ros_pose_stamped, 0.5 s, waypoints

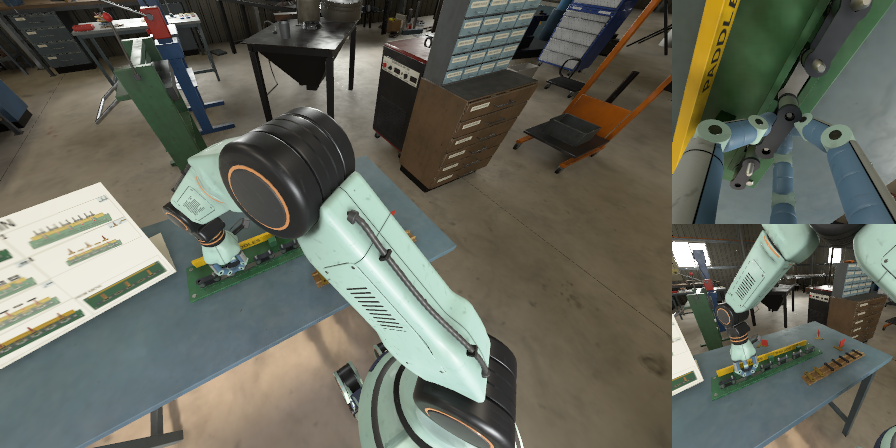R 448 291 45, -2 0 -100, -100 2 2, 0, tips 0 -14 145, 5 1 145, -5 2 145. Base. Head -28 52. Camera 40 175 643, 54 -29 -79, -47 -88 0
pose: {position: {x: 0.4482, y: 0.2913, z: 0.0453}, orientation: {x: 0.700, y: -0.714, z: -0.006, w: 0.008}}
gripper: {position: 0.0003}
thumb: {thumb_x: 0.0000, thumb_y: -0.0136, thumb_z: 0.1449}
index: {index_x: 0.0048, index_y: 0.0015, index_z: 0.1452}
middle: {middle_x: -0.0055, middle_y: 0.0018, middle_z: 0.1449}
base: {forward: 0.0000, left: 0.0000, turn_left: 0.000}
head: {pan: -0.489, tilt: 0.907}

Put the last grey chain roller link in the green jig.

pose: {position: {x: 0.4481, y: 0.2913, z: 0.0335}, orientation: {x: 0.700, y: -0.714, z: -0.006, w: 0.008}}
gripper: {position: 0.0046}
thumb: {thumb_x: 0.0000, thumb_y: -0.0022, thumb_z: 0.1391}
index: {index_x: -0.0121, index_y: -0.0071, index_z: 0.1330}
middle: {middle_x: 0.0112, middle_y: -0.0062, middle_z: 0.1337}
base: {forward: 0.0005, left: 0.0002, turn_left: 0.000}
